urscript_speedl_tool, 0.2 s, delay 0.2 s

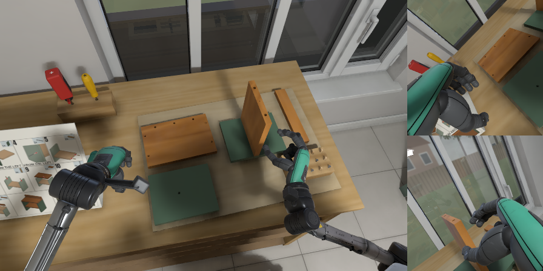R 201 671 371, -52 30 80, 73 -34 60, 43, tips 15 18 125, 24 75 126, 6 77 125, -10 40 67, -22 39 60. L -191 645 259, 1 100 -1, -1 -1 -100, 50, tips 15 -14 124, 21 -79 125, 4 -79 125, -13 -80 121, -28 -81 109. Base. Camera 880, 1 87 50, 100 -1 0

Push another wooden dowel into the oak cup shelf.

speedl(in_tool([-0.064, 0.003, -0.017, 0.46, -0.25, -0.50]), a=5) # right
rq_move(204) # right
set_thumb([0.000, 0.009, -0.001]) # right
set_index([0.000, 0.001, 0.000]) # right
set_middle([0.000, -0.008, 0.000]) # right
set_ring([0.000, 0.000, 0.000]) # right
set_little([0.000, 0.000, 0.000]) # right
speedl(in_tool([0.000, 0.000, 0.000, 0.00, 0.00, 0.00]), a=5) # left
rq_move(123) # left
set_thumb([0.000, 0.000, 0.000]) # left
set_index([0.000, 0.000, 0.000]) # left
set_middle([0.000, 0.000, 0.000]) # left
set_ring([0.000, 0.000, 0.000]) # left
set_little([0.000, 0.000, 0.000]) # left
set_base([0.000, 0.000, 0.00])
